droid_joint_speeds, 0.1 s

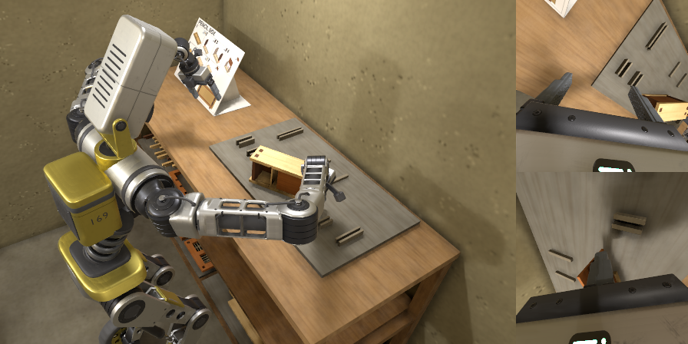R joints 104 54 -115 93 -94 55 120, 556 -287 80, 40 8 -91, -90 -18 -41, 0. L joints 89 59 -71 99 -95 86 58, 517 276 207, 38 -15 -91, 27 -93 27, 99. Torso joints 366. Base. Camera -267 -839 1014, 52 55 -65, 75 -66 5

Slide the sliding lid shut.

[0.01, -0.10, 0.01, 0.20, -0.15, 0.05, 0.35, 1.00, 0.00, 0.00, 0.00, 0.00, 0.00, 0.00, -0.01, 0.10, 0.000, 0.000, 0.000, 0.00]
